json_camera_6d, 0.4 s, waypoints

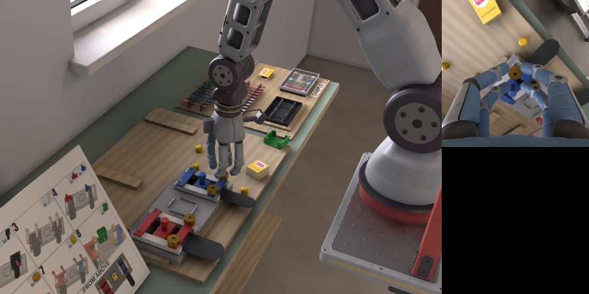R 6 45 1381, -6 82 57, 33 55 -77, 17, tips 19 -16 147, 18 16 147, -18 16 147, -18 -16 147. Camera 899, 6 -83 -56
{"arm": {"position": [0.006, 0.045, 1.381], "rotation": [0.943, -0.136, 0.304, 0.327, 0.552, -0.767], "gripper": 0.017, "thumb": [0.019, -0.016, 0.147], "index": [0.018, 0.016, 0.147], "middle": [-0.018, 0.016, 0.147], "ring": [-0.018, -0.016, 0.147]}}

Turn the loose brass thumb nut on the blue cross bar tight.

{"arm": {"position": [0.005, 0.061, 1.392], "rotation": [0.943, -0.135, 0.303, 0.326, 0.552, -0.768], "gripper": 0.015, "thumb": [0.019, -0.015, 0.147], "index": [0.018, 0.016, 0.146], "middle": [-0.018, 0.015, 0.147], "ring": [-0.018, -0.015, 0.147]}}
